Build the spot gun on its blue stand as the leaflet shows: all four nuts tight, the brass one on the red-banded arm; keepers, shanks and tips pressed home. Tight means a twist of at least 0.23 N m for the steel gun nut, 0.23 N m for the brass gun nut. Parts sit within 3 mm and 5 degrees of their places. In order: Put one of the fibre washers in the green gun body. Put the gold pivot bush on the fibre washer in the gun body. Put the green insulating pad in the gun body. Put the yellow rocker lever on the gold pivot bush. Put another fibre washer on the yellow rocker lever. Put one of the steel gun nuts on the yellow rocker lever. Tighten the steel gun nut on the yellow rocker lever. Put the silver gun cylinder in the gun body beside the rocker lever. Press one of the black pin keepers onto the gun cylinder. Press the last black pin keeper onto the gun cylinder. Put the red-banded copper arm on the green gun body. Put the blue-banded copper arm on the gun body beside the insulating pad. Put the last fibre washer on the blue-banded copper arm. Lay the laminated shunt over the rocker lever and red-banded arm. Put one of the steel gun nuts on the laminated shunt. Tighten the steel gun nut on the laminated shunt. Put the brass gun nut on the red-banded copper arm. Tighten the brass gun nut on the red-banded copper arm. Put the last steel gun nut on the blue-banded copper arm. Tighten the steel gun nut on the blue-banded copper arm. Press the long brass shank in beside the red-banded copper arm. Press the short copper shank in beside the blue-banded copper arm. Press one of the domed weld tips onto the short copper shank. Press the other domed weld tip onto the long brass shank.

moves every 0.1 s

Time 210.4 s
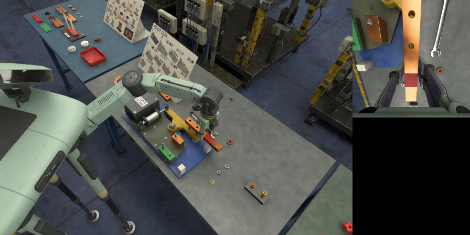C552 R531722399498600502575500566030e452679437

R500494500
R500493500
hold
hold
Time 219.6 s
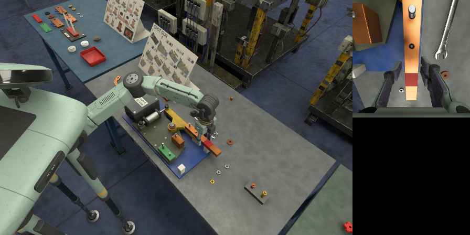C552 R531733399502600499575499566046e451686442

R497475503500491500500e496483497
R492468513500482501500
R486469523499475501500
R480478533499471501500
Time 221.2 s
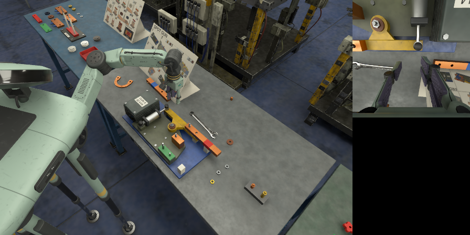C552 R495721454502600498434502575046e405676469

R475505540500470501500
R475505541500470501500e474496504
R475505541500470501500e475495502
R475504540500471501500e477497502
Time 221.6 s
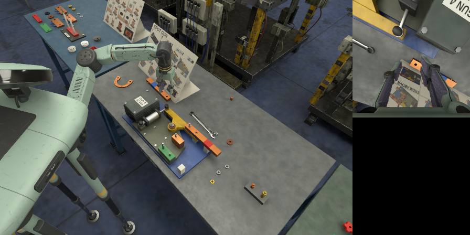C552 R484723472501600498408502538046e393675471

R474505541500470501500e478499502
R475505541501470501500e480499501
R475506541501470501500e482507503
R475508541501469500500e483514506
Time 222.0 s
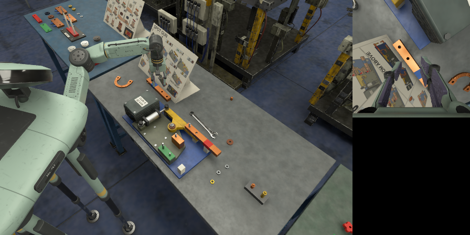C552 R472726492501600499401501488046e384676472

R475510540500470500500e484513505
R477513536500472500500e487508503
R481516530501475501500e490505501
R487519521501482501500e493505501
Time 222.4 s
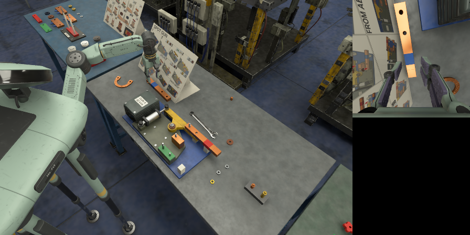C552 R462731508501600499415500448046e378680474

R494518510500490500500
R498512504
hold
R500500500501500500500
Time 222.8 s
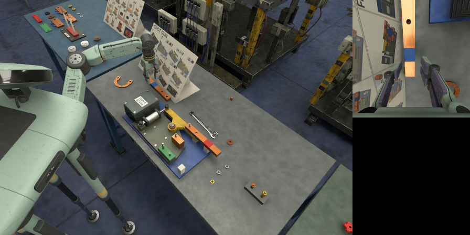C552 R460737510501600499420500440046e378682474

hold
hold
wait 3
R501501500
hold
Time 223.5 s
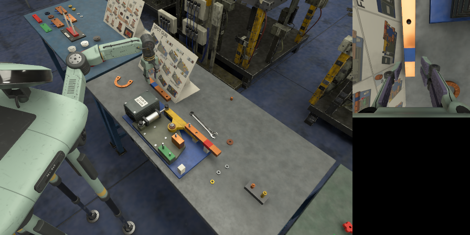C552 R461737510501600500420501440046e377682474

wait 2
R501500500
R503500501
R505500501
R506500501
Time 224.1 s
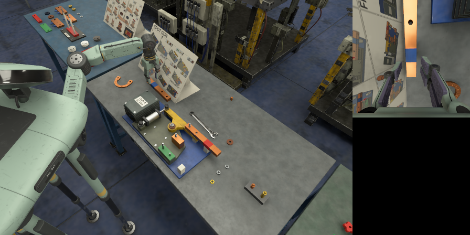C552 R461737511501600500420501440046e379682474

R506500500
R505500502
R504500503
R505500503
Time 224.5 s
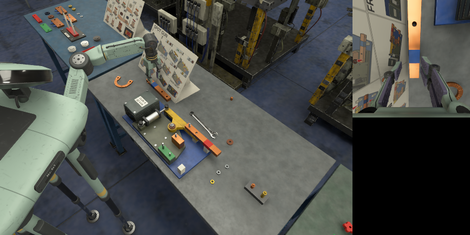C552 R464737511501600500420500440046e381683475

R505500503
R505500504
R504501504
R505501504
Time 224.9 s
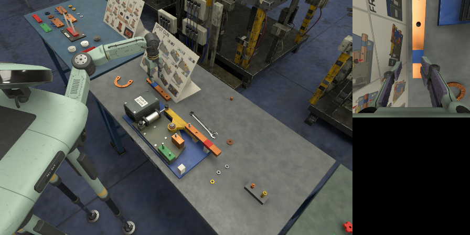C552 R466737513501600500420500440046e384683475

R505500504
R505500503
R504500503
R505500504
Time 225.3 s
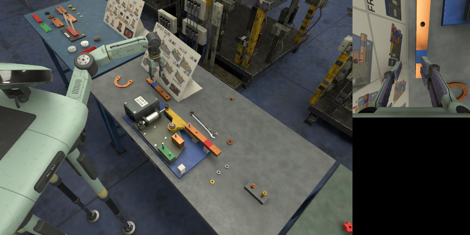C552 R468737514501600500420500440046e387684475

R505501504
R505501504
R505500504
R505500504
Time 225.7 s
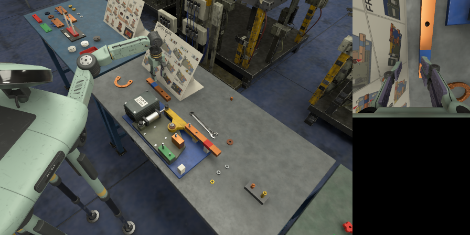C552 R470737516501600500420500440046e390685475

R505501503
R504500503
R504500503
hold
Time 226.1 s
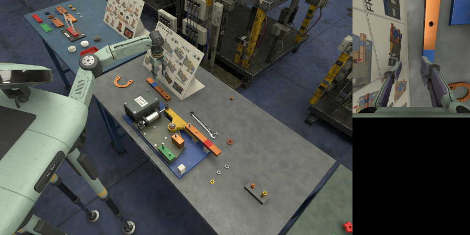C552 R472736517501600500420501440046e392685475

R501501501
hold
hold
hold
R497501487e491494500
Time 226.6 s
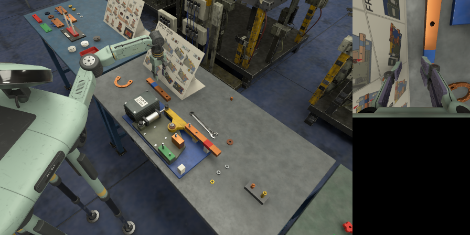C552 R472737517501600500420501440046e393685475

R495503474e482492500
R493506468500499500500e479494500
R494510468
R495515476499499501500
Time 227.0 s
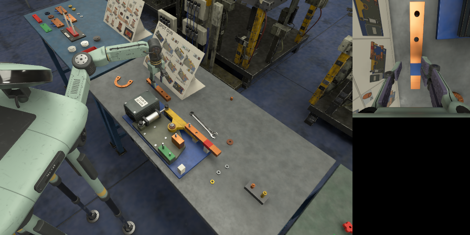C552 R469740504500600500421501439046e384683475

R497518486499499501500
R499518493499499500500
R500515498
R499509500
